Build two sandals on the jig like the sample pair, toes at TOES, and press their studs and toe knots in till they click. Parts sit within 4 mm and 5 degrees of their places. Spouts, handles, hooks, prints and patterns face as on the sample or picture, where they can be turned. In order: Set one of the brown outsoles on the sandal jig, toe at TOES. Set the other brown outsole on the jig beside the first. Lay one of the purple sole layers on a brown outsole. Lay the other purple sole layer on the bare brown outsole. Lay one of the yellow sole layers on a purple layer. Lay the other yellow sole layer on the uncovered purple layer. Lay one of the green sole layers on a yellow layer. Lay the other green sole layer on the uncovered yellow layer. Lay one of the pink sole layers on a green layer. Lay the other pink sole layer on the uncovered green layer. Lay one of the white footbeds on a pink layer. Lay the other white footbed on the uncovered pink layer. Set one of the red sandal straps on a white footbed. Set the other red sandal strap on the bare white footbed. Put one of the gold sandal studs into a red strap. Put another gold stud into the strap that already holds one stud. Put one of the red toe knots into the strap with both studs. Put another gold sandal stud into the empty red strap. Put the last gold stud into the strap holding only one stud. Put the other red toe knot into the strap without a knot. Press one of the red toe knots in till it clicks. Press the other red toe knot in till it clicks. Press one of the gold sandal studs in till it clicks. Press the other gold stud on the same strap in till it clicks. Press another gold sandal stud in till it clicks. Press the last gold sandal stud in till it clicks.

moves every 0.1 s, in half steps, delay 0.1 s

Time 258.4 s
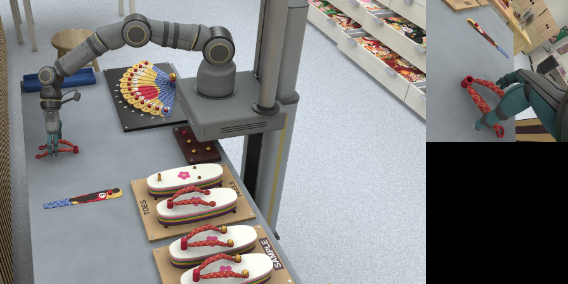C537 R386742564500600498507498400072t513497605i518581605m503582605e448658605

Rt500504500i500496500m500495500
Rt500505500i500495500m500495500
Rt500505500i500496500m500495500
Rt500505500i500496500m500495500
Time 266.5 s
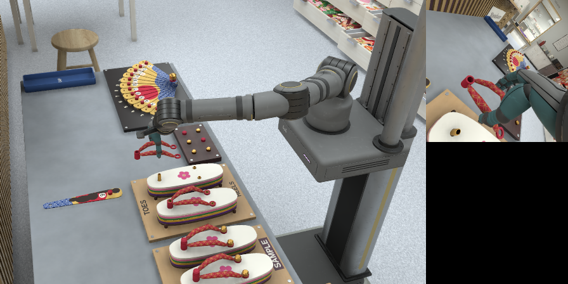C537 R472716532499600501466498594060t513503604i517574605m504576605e558663519

B473527500
B479520500
B486514500
B493508500
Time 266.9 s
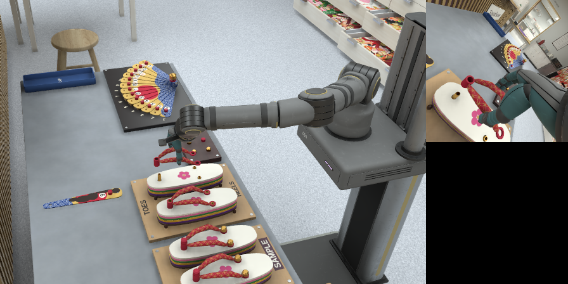C537 R485716526499600501467498594060t513503604i517574605m504576605e575663511

hold
hold
hold
hold
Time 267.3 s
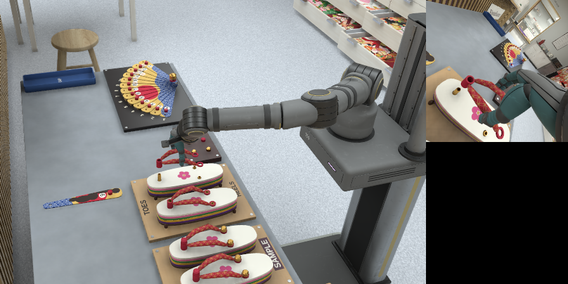C537 R486717525499600501467498594060t513503604i517574605m504576605e575663510

R500500500
R500510500
R500522500
R500530498502498498500
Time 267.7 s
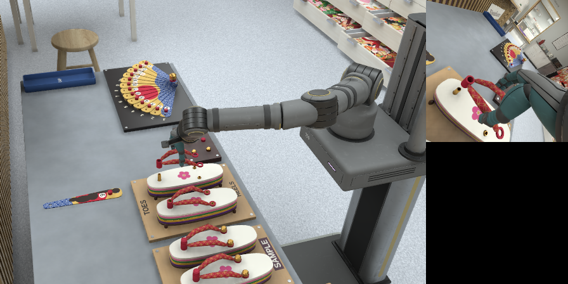C537 R486717525499600501467498594060t513503604i517574605m504576605e575663510

R500532498
hold
R500512500
hold
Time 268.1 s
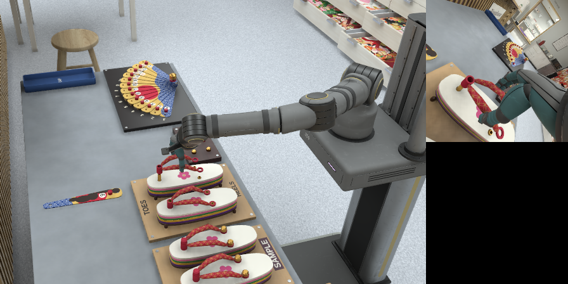C537 R486722524500600502466498594060t513503604i517574605m504576605e575666510

hold
hold
R498506502
R498510500500498500500
R498516500
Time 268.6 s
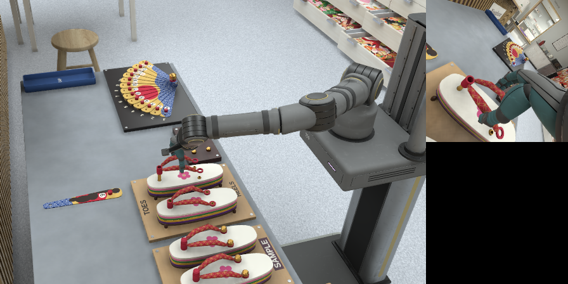C537 R486723524500600502466498594060t513503604i517574605m504576605e574666510

R498518500
R498522502
R498524502
R498524502
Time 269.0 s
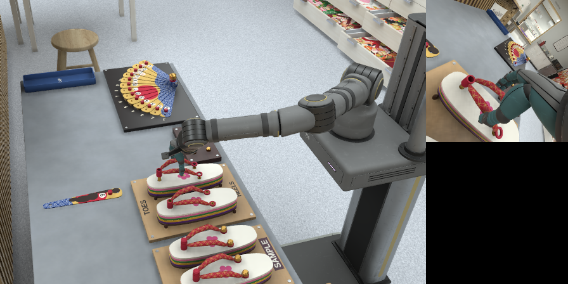C537 R486726524500600502465498594060t513503604i517574605m504576605e574668510

R500522502
R500516502
R500508502
hold
